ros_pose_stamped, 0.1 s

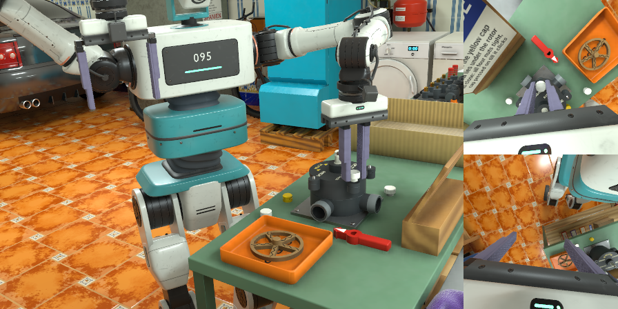R 291 -234 308, 0 0 -100, 0 100 0, 128. L 523 189 115, 0 0 -100, -15 -99 0, 25. Camera 1325 -416 528, -87 35 -34, 40 91 -7
right_pose: {position: {x: 0.2909, y: -0.2342, z: 0.3076}, orientation: {x: -0.001, y: -1.000, z: -0.001, w: 0.000}}
right_gripper: {position: 0.1280}
left_pose: {position: {x: 0.5230, y: 0.1886, z: 0.1152}, orientation: {x: -0.997, y: 0.076, z: 0.000, w: 0.001}}
left_gripper: {position: 0.0252}

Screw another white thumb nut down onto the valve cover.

right_pose: {position: {x: 0.2898, y: -0.2345, z: 0.3079}, orientation: {x: -0.001, y: -1.000, z: -0.001, w: 0.000}}
left_pose: {position: {x: 0.5218, y: 0.1878, z: 0.1203}, orientation: {x: -0.978, y: 0.209, z: 0.000, w: 0.001}}
left_gripper: {position: 0.0002}
